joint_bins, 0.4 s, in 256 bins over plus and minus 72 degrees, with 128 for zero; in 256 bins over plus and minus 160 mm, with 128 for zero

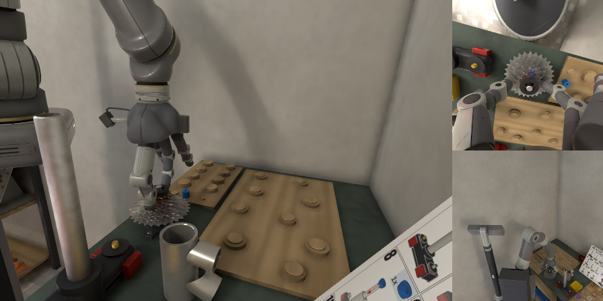R joints 64 11 25 138 -18 37 -98, 337 -223 89, 0 0 -100, 55 84 0, 59, tips 0 -42 176, 30 124 157, 0 40 178, -30 125 157. Torso joints 721. Camera 257 -679 320, 43 85 -31, 90 -44 4

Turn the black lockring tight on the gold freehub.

129 128 128 128 128 128 127 100 128 128 128 128 128 128 128 128 128 128 128 128 128
